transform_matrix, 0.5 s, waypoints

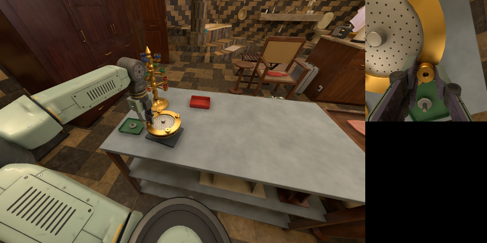R 661 142 122, 0 0 -100, -81 59 -1, 23. Base. Head -3 44. Camera 238 -4 525, 72 -4 -69, -5 -100 0
matrix: -0.588 -0.809 0.004 0.661 -0.809 0.588 -0.004 0.142 0.000 -0.005 -1.000 0.122; gripper: 0.023
base: 0.000 0.000 0.000
head: -0.055 0.766

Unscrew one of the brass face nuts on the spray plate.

matrix: 0.523 -0.853 0.000 0.661 -0.853 -0.523 0.001 0.142 -0.001 -0.001 -1.000 0.121; gripper: 0.000
head: -0.056 0.765
